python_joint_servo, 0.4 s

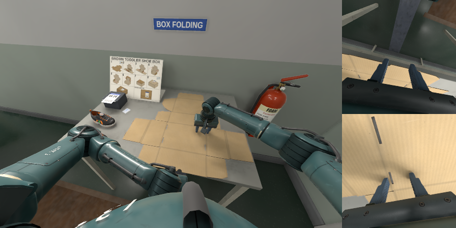R joints 67 18 -78 67 60 -78 48, 578 -95 17, 18 0 -98, -1 100 0, 50. L joints 58 21 -99 133 31 -104 108, 290 41 41, 42 0 -91, 0 100 0, 50. Torso joints 416. Base. Head 9 41. Camera 112 13 531, 74 11 -66, 15 -99 0
right.servo_j([1.161, 0.311, -1.367, 1.170, 1.053, -1.361, 0.846])
right.gripper.move(0.050)
left.servo_j([1.017, 0.374, -1.725, 2.318, 0.542, -1.820, 1.886])
left.gripper.move(0.050)
torso.move(0.416)
base.move(0.000, 0.000, 0.000)
head.move(0.151, 0.720)

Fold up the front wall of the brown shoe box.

right.servo_j([1.144, 0.330, -1.370, 1.204, 1.051, -1.362, 0.863])
left.servo_j([1.018, 0.375, -1.723, 2.317, 0.544, -1.819, 1.885])
